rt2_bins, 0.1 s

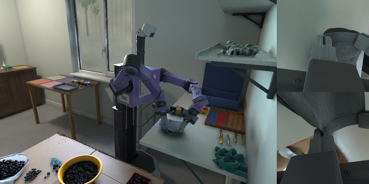R 393 -133 93, 49 -25 -84, 85 35 39, 4. L 486 -113 95, -31 -43 -85, -93 -4 36, 2. Base. Camera 887 -968 651, -62 71 -33, 75 67 2

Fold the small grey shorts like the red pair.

0 129 130 137 118 124 129 255 130 130 137 117 128 127 255 128 128 128
